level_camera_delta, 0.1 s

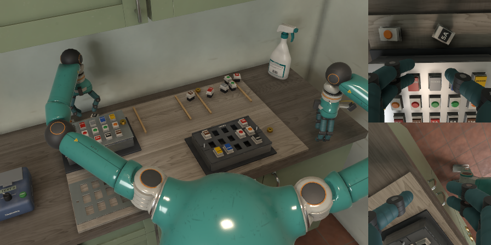R 442 819 865, 0 100 0, -10 0 -99, 45, tips 0 -31 145, 12 30 146, -12 31 147. L -415 854 1054, 0 100 0, 95 0 32, 40, tips 0 29 145, 12 -28 147, -12 -28 147. Base. Camera 1880, -2 66 75, 100 3 0

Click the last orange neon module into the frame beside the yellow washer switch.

R500500500500500500501t500500500i500500500m500500500 L449503505500501500501t500500500i500500500m500500500 B500500500
